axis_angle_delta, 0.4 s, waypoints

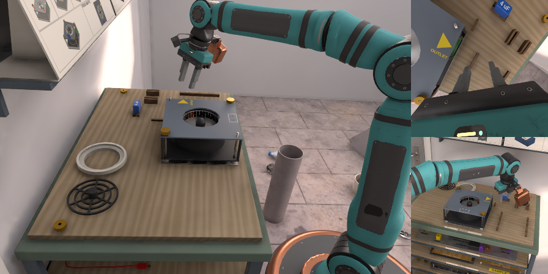R 640 -358 140, 24 3 -97, 76 -63 17, 41. Camera 528 585 560, 3 -83 -56, -99 -8 7

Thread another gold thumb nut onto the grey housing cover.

position: 11.7 -3.9 -2.8; rotation: -0.29 -0.39 0.88 35.6
